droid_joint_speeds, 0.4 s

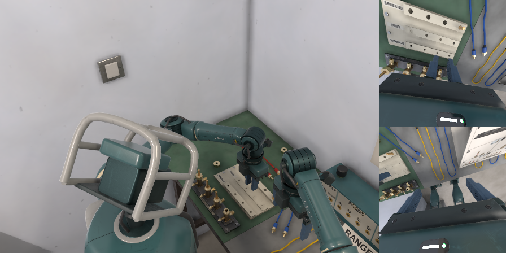R joints 99 22 -74 98 -78 108 -101, 413 -51 267, 0 0 -100, 0 -100 0, 110. L joints 72 46 -67 105 -99 102 -117, 453 209 117, -1 0 -100, 14 -99 0, 22. Torso joints 351. Base. Camera -5 -517 1096, 26 73 -64, 92 -39 -8

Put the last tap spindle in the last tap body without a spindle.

[0.00, 0.00, 0.00, 0.00, 0.00, 0.00, 0.00, 0.00, 0.09, -0.48, -0.12, -0.83, -0.18, -0.12, -0.43, 0.80, 0.000, 0.000, 0.000, 0.000]
